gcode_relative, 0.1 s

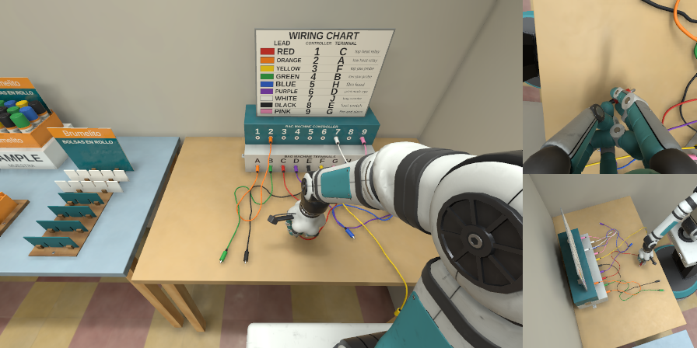R 424 69 898, 12 7 -99, 74 -67 4, 20, tips 0 25 107, 17 -8 153, 9 15 152, 4 -12 124, 23 9 79. Base. Head 0 45. Camera 22 187 1557, 71 0 -71, 0 -100 0

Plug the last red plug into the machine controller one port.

G91 G1 X10.2 Y4.2 Z-0.8 A0.1 B-0.1 C-4.1 S24.8
